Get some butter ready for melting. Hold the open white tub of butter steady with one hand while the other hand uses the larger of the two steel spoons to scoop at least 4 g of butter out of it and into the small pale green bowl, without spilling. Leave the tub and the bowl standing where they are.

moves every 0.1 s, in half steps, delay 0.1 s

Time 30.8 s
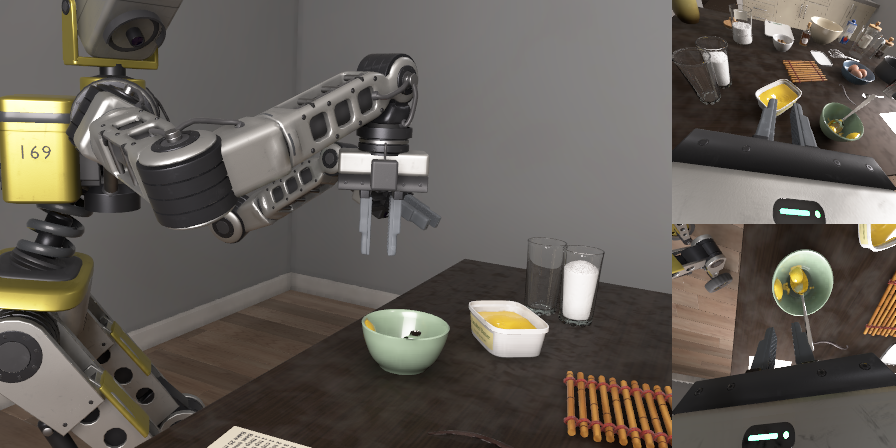C512 R512551458501600500600499500038e460523415 L538551513569538438433500425035e447566581

R500500500500500500540 L500500500500500500540
R500500500500500500540 L500500500500500500540
R500500500500500500518 L500500500500500500525
hold
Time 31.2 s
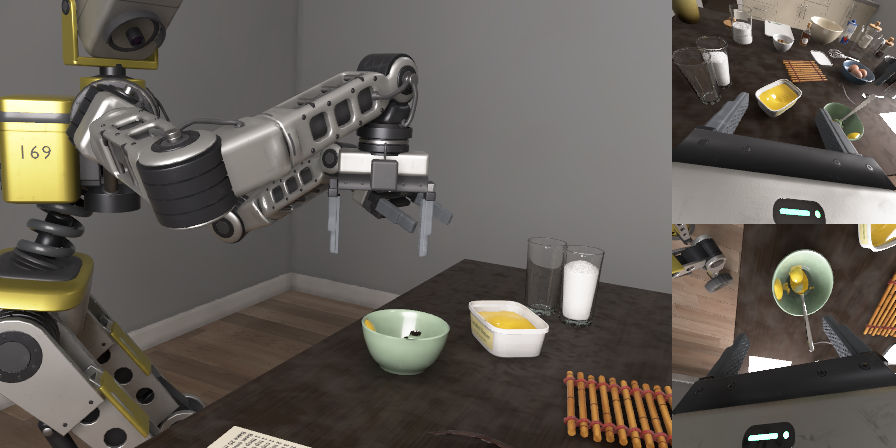C512 R512551458501600500600499500110e460523415 L538551513569538438433500425107e447566581

hold
hold
hold
hold
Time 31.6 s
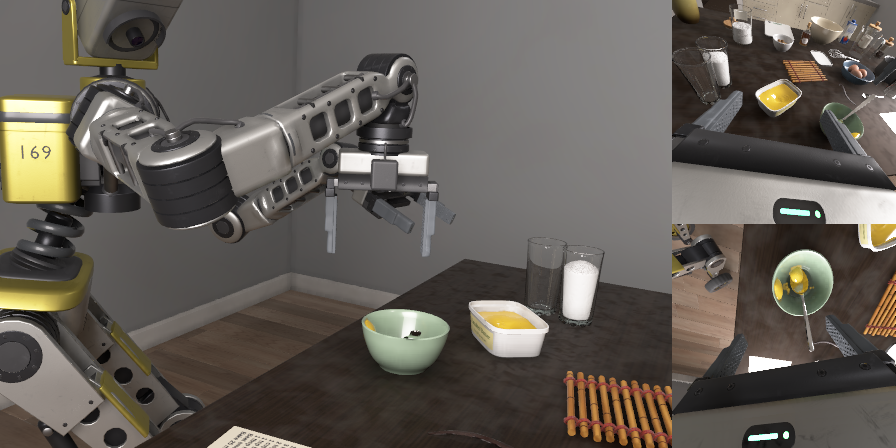C512 R512551458501600500600499500110e460523415 L538551513569538438433500425110e447566581

hold
hold
R500498500
hold
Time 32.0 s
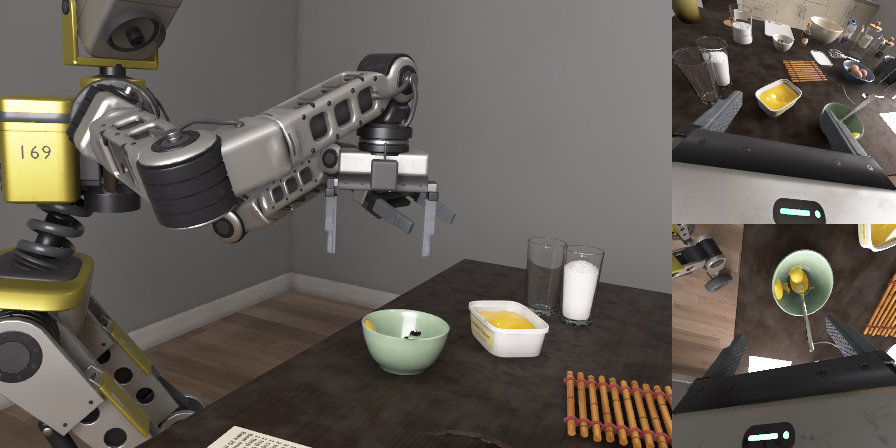C512 R512551458501600500600499500110e460523415 L538551513569538438433500425110e447566581

hold
hold
hold
hold
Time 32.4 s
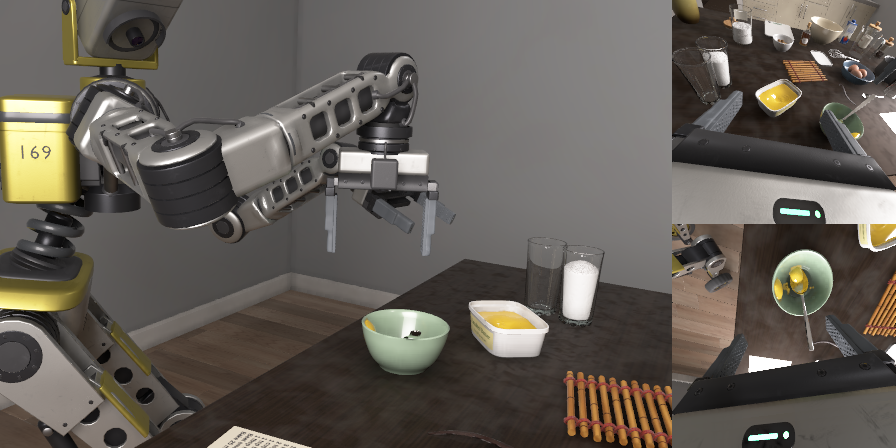C512 R512551458501600500600499500110e460523415 L538551513569538438433500425110e447566581

hold
hold
hold
hold
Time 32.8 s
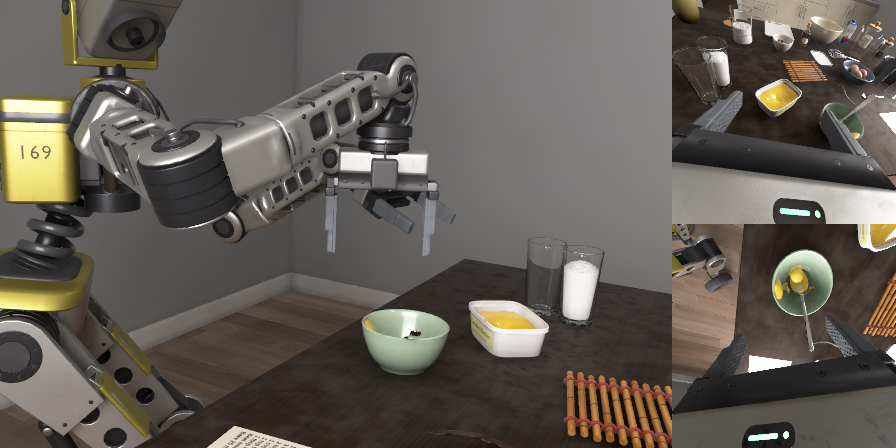C512 R512551458501600500600499500110e460523415 L538551513569538438433500425110e447566581

hold
hold
hold
hold
